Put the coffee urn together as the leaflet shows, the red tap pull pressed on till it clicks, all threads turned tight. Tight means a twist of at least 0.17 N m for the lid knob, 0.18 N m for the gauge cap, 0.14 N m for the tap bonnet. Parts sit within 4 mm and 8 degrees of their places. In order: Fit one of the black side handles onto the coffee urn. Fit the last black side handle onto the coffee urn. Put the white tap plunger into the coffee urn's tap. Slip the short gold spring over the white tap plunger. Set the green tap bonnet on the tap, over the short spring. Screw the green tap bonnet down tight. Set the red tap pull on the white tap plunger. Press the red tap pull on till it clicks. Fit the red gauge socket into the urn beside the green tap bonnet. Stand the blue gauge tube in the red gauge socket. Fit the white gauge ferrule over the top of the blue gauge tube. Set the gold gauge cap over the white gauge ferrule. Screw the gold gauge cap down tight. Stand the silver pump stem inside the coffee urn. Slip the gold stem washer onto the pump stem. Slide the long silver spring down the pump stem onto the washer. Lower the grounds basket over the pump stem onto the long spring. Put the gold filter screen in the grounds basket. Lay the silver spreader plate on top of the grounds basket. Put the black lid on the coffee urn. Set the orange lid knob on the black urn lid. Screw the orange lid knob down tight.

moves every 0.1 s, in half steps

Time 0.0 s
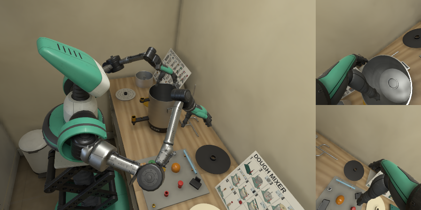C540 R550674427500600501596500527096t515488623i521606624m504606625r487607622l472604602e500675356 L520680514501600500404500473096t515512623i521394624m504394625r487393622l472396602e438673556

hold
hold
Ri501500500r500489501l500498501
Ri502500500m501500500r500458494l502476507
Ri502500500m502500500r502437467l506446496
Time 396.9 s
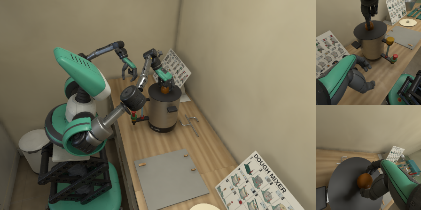C540 R519684514500600500590500457053t516512624i524579625m506580625r490542557l478541552e476653443 L459693544481590462402485513037t515480624i524427625m506427625r490460566l478461560e374689587

R512436458t499497500r500499505l501497504
R520436432l501498504
R525446416r500500502l501499503e506462430
R527450408r500500502e501458422
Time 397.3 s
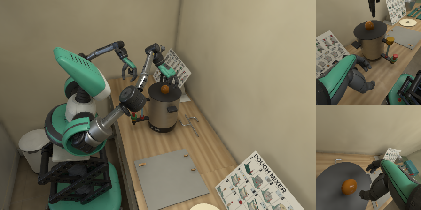C540 R522671502500600500590500457064t515507624i524585625m506586625r490540563l479539558e477648434 L459693544481590462402485513037t515480624i524427625m506427625r490460566l478461560e374689587

R527450408r500500502l500500502e499466424
R525452412r500500502e502480432
R525454418e502486440
R520462434
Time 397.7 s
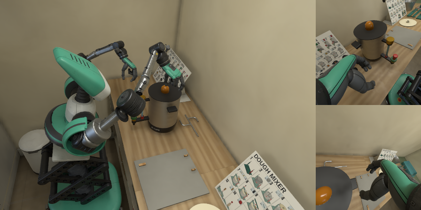C540 R527661484500600500590500457064t515507624i524585625m506586625r490540565l479539559e476642420 L459693544481590462402485513037t515480624i524427625m506427625r490460566l478461560e374689587

R512472452
R506486474
R502494490
hold
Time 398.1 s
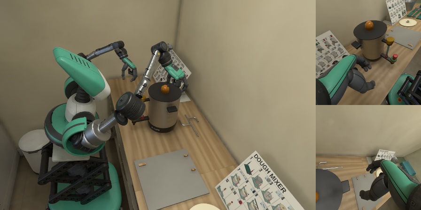C540 R529658478501600500590500457064t515507624i524585625m506586625r490540565l479539559e476642415 L459693544481590462402485513037t515480624i524427625m506427625r490460566l478461560e374689587

hold
hold
hold
hold
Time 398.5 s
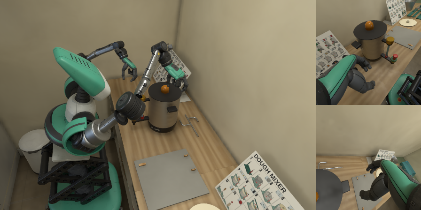C540 R529657478501600500590500457064t515507624i524585625m506586625r490540565l479539559e476642415 L459693544481590462402485513037t515480624i524427625m506427625r490460566l478461560e374689587

hold
hold
hold
hold
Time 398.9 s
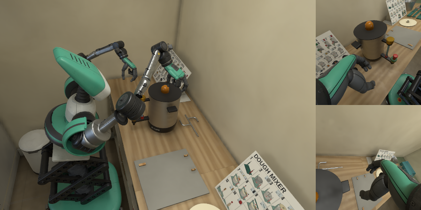C540 R529658478501600500590500457064t515507624i524585625m506586625r490540565l479539559e476642415 L459693544481590462402485513037t515480624i524427625m506427625r490460566l478461560e374689587

done
